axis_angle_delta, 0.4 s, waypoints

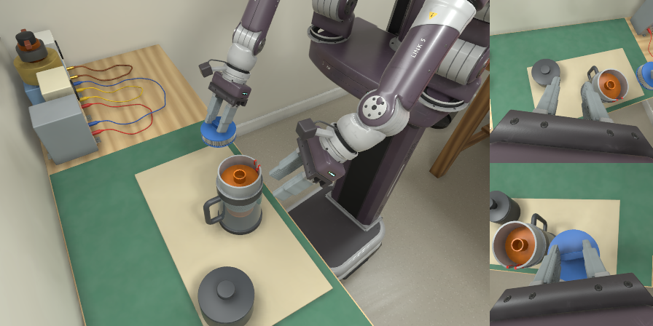R 519 -131 1073, 51 6 -86, 9 -100 -1, 39. L 567 163 1156, 57 -37 -74, -54 -84 0, 39. Camera 871 448 1678, -40 -53 -75, -79 61 0

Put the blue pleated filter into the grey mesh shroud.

right position: 2.4 10.7 1.2; rotation: -0.01 0.01 -1.00 11.3; gripper: 0.0
left position: 0.0 0.0 0.0; rotation: 0.00 -0.96 0.29 0.1
